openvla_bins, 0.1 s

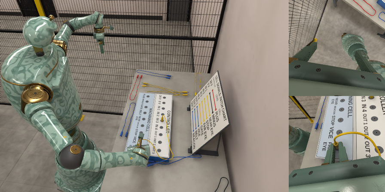R -34 279 1107, -7 2 100, 99 -10 7, 12. L -300 -350 1449, 2 74 67, 12 66 -74, 110. Base. Camera 1024, -2 -74 -67

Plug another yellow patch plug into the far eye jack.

129 130 129 128 128 128 0 128 128 128 128 128 128 255 128 128 128
